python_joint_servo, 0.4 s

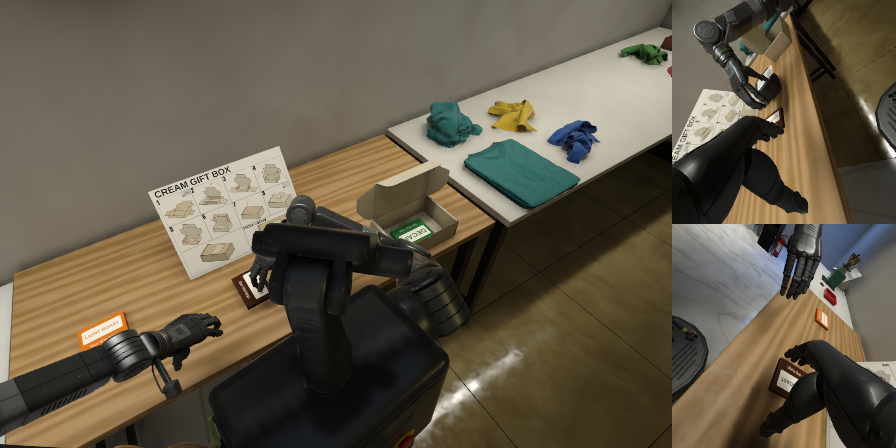R joints 42 32 -36 101 75 -86 -40, 439 -109 103, 0 0 -100, 10 99 0, 96, tips 15 -12 123, 21 106 124, 4 107 125, -13 107 122, -28 104 103. L joints 123 53 -145 131 61 -18 10, 363 149 126, 24 3 -97, -23 97 -2, 96, tips 15 12 123, 21 -104 125, 4 -106 125, -12 -107 121, -28 -104 102. Torso joints 296. Base. Camera -169 88 943, 58 -39 -72, -59 -81 -4
right.servo_j([0.736, 0.550, -0.624, 1.760, 1.305, -1.498, -0.692])
right.gripper.move(0.096)
right.move_thumb(0.015, -0.012, 0.123)
right.move_index(0.021, 0.106, 0.124)
right.move_middle(0.004, 0.107, 0.125)
right.move_ring(-0.013, 0.107, 0.122)
right.move_little(-0.028, 0.104, 0.103)
left.servo_j([2.141, 0.927, -2.526, 2.289, 1.060, -0.316, 0.170])
left.gripper.move(0.096)
left.move_thumb(0.015, 0.012, 0.123)
left.move_index(0.021, -0.104, 0.125)
left.move_middle(0.004, -0.106, 0.125)
left.move_ring(-0.012, -0.107, 0.121)
left.move_little(-0.028, -0.104, 0.102)
torso.move(0.296)
base.move(0.000, 0.000, 0.000)

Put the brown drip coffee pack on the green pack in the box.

right.servo_j([0.901, 0.355, -0.689, 1.414, 1.282, -1.480, -0.829])
right.move_ring(-0.013, 0.106, 0.122)
right.move_little(-0.028, 0.105, 0.102)
left.servo_j([2.141, 0.928, -2.526, 2.290, 1.060, -0.315, 0.170])
left.move_index(0.021, -0.106, 0.124)
left.move_middle(0.004, -0.107, 0.125)
